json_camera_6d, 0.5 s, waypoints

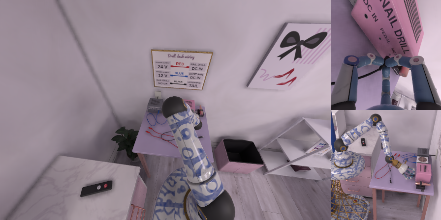R 221 46 934, 12 -17 98, 89 -41 -18, 7, tips 0 -13 132, 7 4 130, -12 7 132. Base. Head 4 46. Camera 743, 0 -70 -72
{"arm": {"position": [0.221, 0.046, 0.934], "rotation": [-0.436, -0.893, -0.106, 0.892, -0.414, -0.179], "gripper": 0.007, "thumb": [0.000, -0.013, 0.132], "index": [0.007, 0.004, 0.130], "middle": [-0.012, 0.007, 0.132]}, "base": [0.000, 0.000, 0.000], "head": [0.062, 0.799]}

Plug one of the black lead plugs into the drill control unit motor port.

{"arm": {"position": [0.222, 0.038, 0.938], "rotation": [-0.443, -0.886, -0.138, 0.888, -0.412, -0.202], "gripper": 0.000, "thumb": [0.000, -0.007, 0.128], "index": [0.003, 0.002, 0.127], "middle": [-0.004, 0.001, 0.126]}, "base": [0.000, 0.000, 0.000], "head": [0.062, 0.799]}
